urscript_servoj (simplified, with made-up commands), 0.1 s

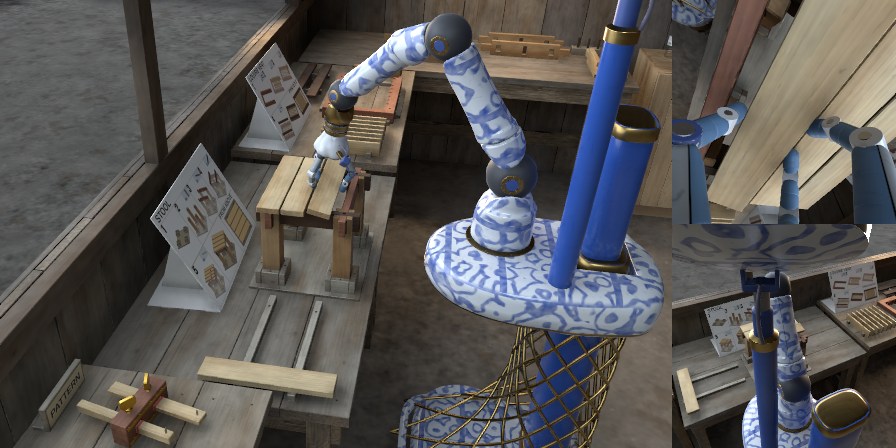R joints 2 25 -22 109 19 39 -35, 510 -148 992, 17 -1 -98, 99 0 17, 58, tips 0 -50 147, 21 22 144, -21 22 144. Torso joints 579. Base. Camera 253 1371 1816, 12 -84 -53, -99 -16 3
servoj([0.0347, 0.4400, -0.3794, 1.9016, 0.3381, 0.6881, -0.6133])
rq_move(152)
set_thumb([0.000, -0.050, 0.147])
set_index([0.021, 0.022, 0.144])
set_middle([-0.021, 0.022, 0.144])
set_torso([0.579])
set_base([0.000, 0.000, 0.0000])

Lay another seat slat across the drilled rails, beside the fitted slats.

servoj([0.0323, 0.4378, -0.3817, 1.8996, 0.3348, 0.6930, -0.6098])
rq_move(144)
set_thumb([0.000, -0.052, 0.147])
set_index([0.024, 0.023, 0.144])
set_middle([-0.024, 0.023, 0.144])
